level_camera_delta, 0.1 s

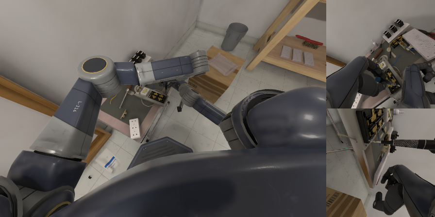R 114 559 456, 43 59 69, -85 0 53, 13, tips 18 27 106, 18 67 108, 7 44 74, -10 40 66, -21 39 59. L 19 465 365, -4 100 0, 85 3 -53, 5, tips 15 -36 124, 24 -55 125, 7 -58 126, -10 -43 56, -22 -42 51. Camera 1081, 0 90 44, 100 0 0

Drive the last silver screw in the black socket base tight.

R500500500500500500501t500500500m500500500r500500500l500500500 L500500500500500500495t501490497i499503499m500507497r500501500l501501501
